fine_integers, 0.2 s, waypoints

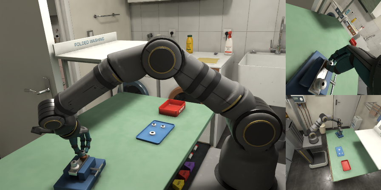R 536 101 83, 0 0 -100, 18 -98 0, 12, tips 13 26 104, 20 51 106, 5 50 106. Base. Camera 35 534 512, 48 -80 -36, -87 -49 -6
53600,10108,8294,31261,2895,-4,1172,1285,2583,10430,2013,5063,10567,510,4967,10563,0,0,0

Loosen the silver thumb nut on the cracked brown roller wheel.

53552,10216,8327,25574,18289,-69,0,1362,3586,10138,1890,4580,10360,500,4498,10320,49,-44,-5
